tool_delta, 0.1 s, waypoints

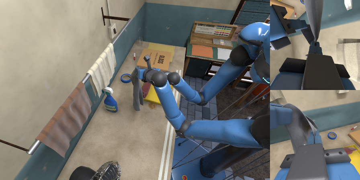R 34 637 706, -82 28 50, 49 -12 87, 6. L 11 557 653, -43 42 80, -90 -23 -36, 4. Base. Camera 1845, -1 75 66, 100 1 0

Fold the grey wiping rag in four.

R526482486501500499494 L488518473500501501502 B500500500
